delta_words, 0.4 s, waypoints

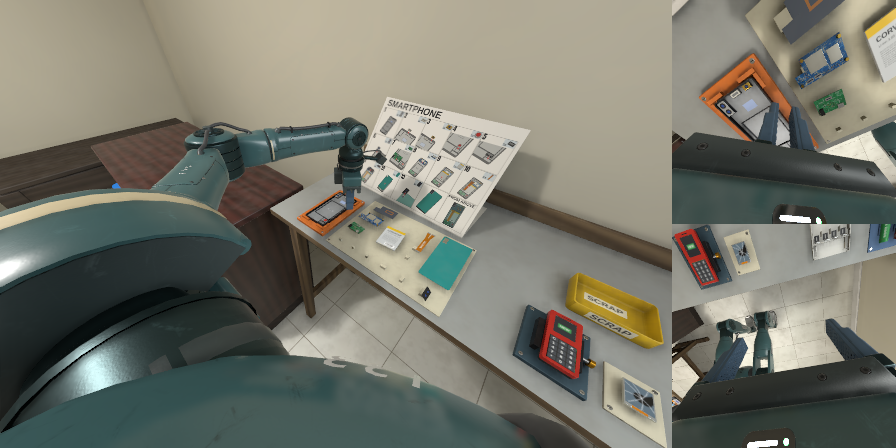R 454 202 -87, 0 100 0, 74 0 -67, 110. L 41 415 540, 1 100 0, 3 0 -100, 16. Base. Camera 461, 0 68 73, 100 0 0

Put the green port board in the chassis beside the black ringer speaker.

R right 0 L right 21 down 8 near 64 tipnear 1 ccw 34 B500500500
